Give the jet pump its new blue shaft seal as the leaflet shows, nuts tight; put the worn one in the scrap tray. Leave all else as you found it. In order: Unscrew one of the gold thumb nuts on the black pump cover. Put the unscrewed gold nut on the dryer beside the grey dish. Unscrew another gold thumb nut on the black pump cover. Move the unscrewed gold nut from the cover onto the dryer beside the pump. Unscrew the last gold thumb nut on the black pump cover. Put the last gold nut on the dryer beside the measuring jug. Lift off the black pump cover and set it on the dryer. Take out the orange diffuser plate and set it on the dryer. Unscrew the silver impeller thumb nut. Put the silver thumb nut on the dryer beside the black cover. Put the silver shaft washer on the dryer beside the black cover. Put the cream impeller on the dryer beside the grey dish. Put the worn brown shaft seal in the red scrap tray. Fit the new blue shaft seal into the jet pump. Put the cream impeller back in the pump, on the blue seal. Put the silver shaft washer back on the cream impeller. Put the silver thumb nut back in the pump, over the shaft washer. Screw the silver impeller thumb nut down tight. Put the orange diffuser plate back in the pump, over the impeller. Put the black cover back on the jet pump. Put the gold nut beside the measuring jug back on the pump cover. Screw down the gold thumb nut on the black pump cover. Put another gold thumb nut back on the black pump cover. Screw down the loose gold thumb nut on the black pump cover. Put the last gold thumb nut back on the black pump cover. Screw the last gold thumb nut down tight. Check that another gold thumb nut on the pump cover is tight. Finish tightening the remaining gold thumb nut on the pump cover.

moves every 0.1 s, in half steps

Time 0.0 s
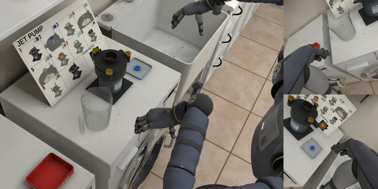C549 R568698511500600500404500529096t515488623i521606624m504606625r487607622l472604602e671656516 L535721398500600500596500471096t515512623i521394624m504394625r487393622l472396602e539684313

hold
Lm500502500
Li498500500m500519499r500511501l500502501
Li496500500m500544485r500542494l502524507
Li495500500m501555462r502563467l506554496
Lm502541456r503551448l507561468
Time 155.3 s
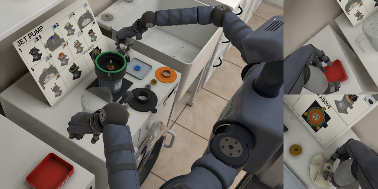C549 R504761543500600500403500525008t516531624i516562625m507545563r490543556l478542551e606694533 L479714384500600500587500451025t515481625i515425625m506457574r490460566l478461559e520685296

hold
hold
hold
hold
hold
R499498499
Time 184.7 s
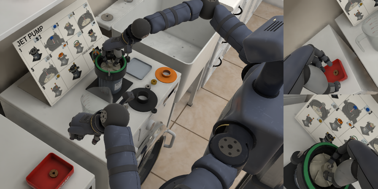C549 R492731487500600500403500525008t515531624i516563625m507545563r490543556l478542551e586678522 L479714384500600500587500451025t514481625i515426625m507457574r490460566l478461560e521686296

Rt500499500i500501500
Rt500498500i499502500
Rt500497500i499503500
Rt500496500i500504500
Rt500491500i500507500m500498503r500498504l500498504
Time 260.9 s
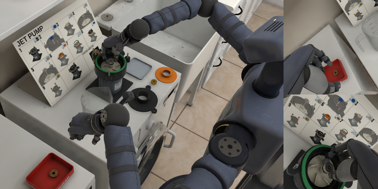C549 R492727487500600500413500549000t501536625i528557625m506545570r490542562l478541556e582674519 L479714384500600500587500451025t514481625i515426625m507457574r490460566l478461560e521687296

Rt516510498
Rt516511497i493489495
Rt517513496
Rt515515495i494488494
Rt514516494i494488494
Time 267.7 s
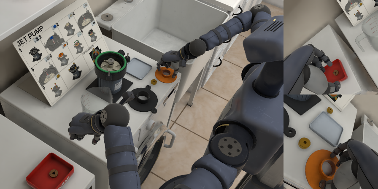C549 R557763512500600500413500549039t515510624i515583625m506544574r490540566l479539559e647691536 L479714384500600500587500451025t514481625i515426625m507457574r490460566l478461560e521687296

Rt500505500i500495500
Rt500504500i500495500
Rt500503500i500495500
Rt500503500i500495500
Rt500504500i500495500
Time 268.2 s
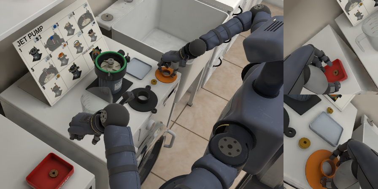C549 R557763512500600500413500549028t515516624i515575625m506544574r490540566l479539559e647691536 L479714384500600500587500451025t514481625i515426625m507457574r490460566l478461560e521687296

Rt500504500i500495500
Ri500497500
Rt501511498i501489498m500500498r500501498l500500498
Rt501519496i502482496m500500497r500500497
Rt502521495i503479494m500500497l501500497
Rt501522495i503477494m500500497r500500497
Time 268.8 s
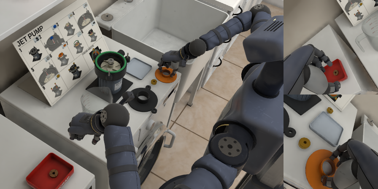C549 R557763512500600500413500549024t515519624i515573625m506544571r491540563l479539557e647691536 L479714384500600500587500451025t514481625i515426625m507457574r490460566l478461560e521687296

Rm500500497r500500497l501501497
R500496500m500500497r500500497
R500478500m500500497r500500497l500500498
R499456499m500500497r500500497l500500498
R486428494e494476503
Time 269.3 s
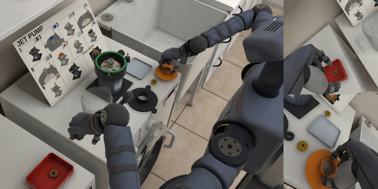C549 R556757512500600500413500549024t515519624i515572625m506544566r491540559l479540553e648690535 L479714384500600500587500451025t514481625i515426625m507457574r490460566l478461560e521687296

R469410488m500500497r499501498l500501498e476470504
R451406480e448466506
R440410477e431462505
R433412476m500501499r500501499l500501499
R434412474
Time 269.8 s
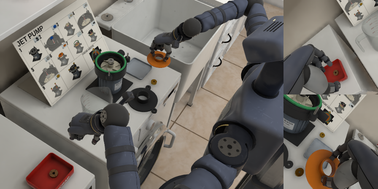C549 R542733506500600500413500549025t515519624i515572625m506544563r490541557l478541551e635680537 L479714384500600500587500451025t514481625i515426625m507457574r490460566l478461560e521687296

R434414474
R430420473r500501499
R419436467
R407454464
R400476462e400472468
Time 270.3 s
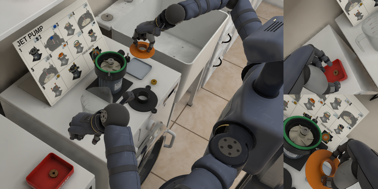C549 R523716499500600500413500549025t515519624i515572625m506545563r490542556l478542551e612671533 L479714384500600500587500451025t514481625i515426625m507457574r490460566l478461560e521687296

R399492461e399480461
R398500459e402488455
R400502462
R417502468
R438502476
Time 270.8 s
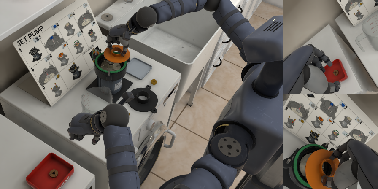C549 R496716488501600500413501549025t515519624i515572625m506545563r490542556l478542551e587668521 L479714384500600500587500451025t514481625i515426625m507457574r490460566l478461560e521687296

R463500488
R482498495
hold
hold
R500502500
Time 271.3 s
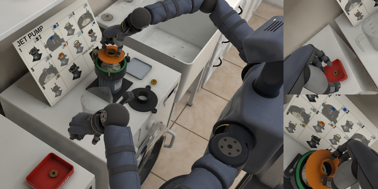C549 R492715487500600500413500549025t515519624i515572625m506545563r490542556l478542551e583668518 L479714384500600500587500451025t514481625i515426625m507457574r490460566l478461560e521687296

hold
R500500500
hold
R500502500
R500516500
R501532499
R501538499
